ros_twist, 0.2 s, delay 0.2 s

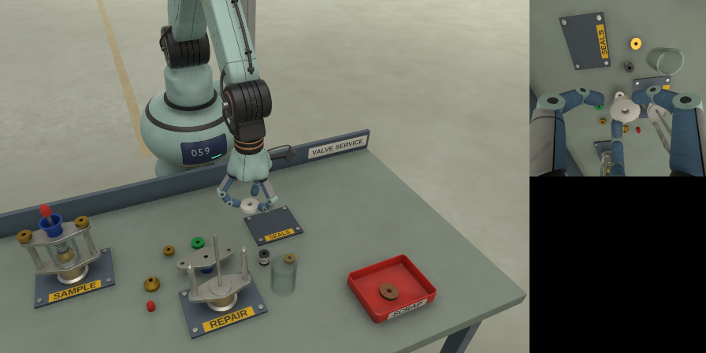R 494 -4 970, 1 0 -100, 79 -61 1, 44, tips 0 -29 134, 27 14 135, -27 14 135. Base. Camera 1126 -243 1566, -73 31 -61, 40 92 0

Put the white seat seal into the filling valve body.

twist: {linear: {x: 0.126, y: -0.139, z: 0.121}, angular: {x: 0.00, y: 0.00, z: 0.00}}
gripper: {position: 0.029}
thumb: {thumb_x: 0.000, thumb_y: 0.000, thumb_z: 0.000}
index: {index_x: 0.000, index_y: 0.000, index_z: 0.000}
middle: {middle_x: 0.000, middle_y: 0.000, middle_z: 0.000}
cmd_vel: {linear: {x: 0.000, y: 0.000}, angular: {z: 0.00}}
